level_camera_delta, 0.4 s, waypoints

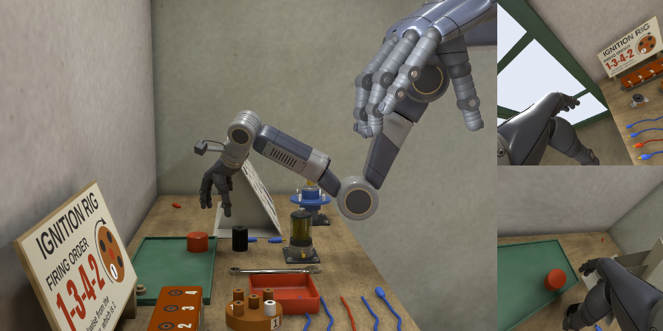R -82 341 1330, 1 100 0, -55 1 84, 89, tips 14 -5 124, 24 99 125, 6 99 125, -10 41 66, -22 39 60. L 169 50 537, 0 100 0, 98 0 21, 96, tips 15 12 123, 21 -106 124, 4 -106 125, -13 -107 122, -28 -104 102. Base. Camera 461, 0 17 98, 100 0 0

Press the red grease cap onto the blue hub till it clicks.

R451545504501488501501t500501500i500500500m500500500r500500499l500500500 L500500500 B500500500
